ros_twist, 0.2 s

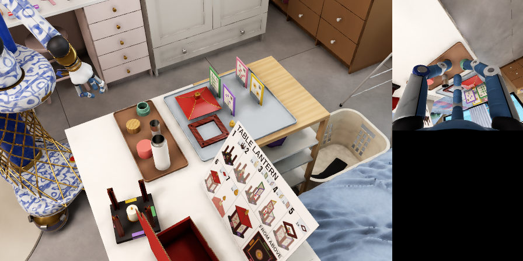R 492 93 179, 17 24 -96, 19 94 27, 26, tips 0 -22 147, 18 10 147, -18 10 147. Base. Camera 1401 -669 1195, -34 56 -75, 88 48 -4

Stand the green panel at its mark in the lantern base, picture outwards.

twist: {linear: {x: -0.048, y: 0.000, z: 0.019}, angular: {x: -0.01, y: -0.06, z: 0.00}}
gripper: {position: 0.027}
thumb: {thumb_x: 0.000, thumb_y: 0.000, thumb_z: 0.000}
index: {index_x: 0.000, index_y: 0.000, index_z: 0.000}
middle: {middle_x: 0.000, middle_y: 0.000, middle_z: 0.000}
cmd_vel: {linear: {x: 0.101, y: 0.240}, angular: {z: -0.30}}
